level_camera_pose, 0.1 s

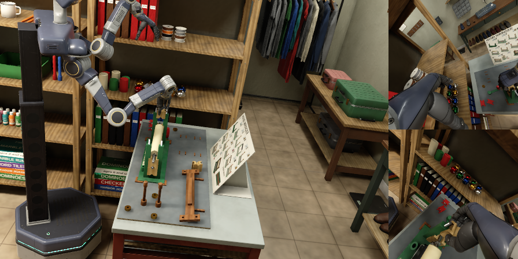R -65 901 1897, -2 100 0, -11 0 99, 25, tips 15 26 124, 21 66 125, 4 65 125, -12 64 122, -28 64 110. L -180 558 2068, 0 100 0, -92 0 -39, 96, tips 15 12 123, 21 -106 124, 4 -106 125, -13 -107 122, -28 -104 102. Base. Camera 1114, 7 46 89, 99 -14 0
R484725724498600500489500599025t500500500i500500500m500500500r500500500l500500500 L455640767500600500408500461096t500500500i500500500m500500500r500500500l500500500 B500500500

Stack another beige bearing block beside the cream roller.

R484732724498600500489500599010t500516496i500492498m501496498r500498499
